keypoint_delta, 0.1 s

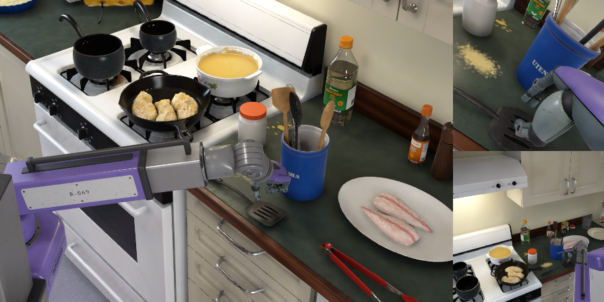R 118 1150 1405, -9 99 13, 71 -3 71, 30, tips 15 25 122, 23 70 123, 6 70 123, -8 31 78, -18 32 70. Camera 1207, 1 59 81, 100 -2 0

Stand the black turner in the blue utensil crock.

R496500503496500497502499503t500500500i500500500m500500500r500500499l501500500
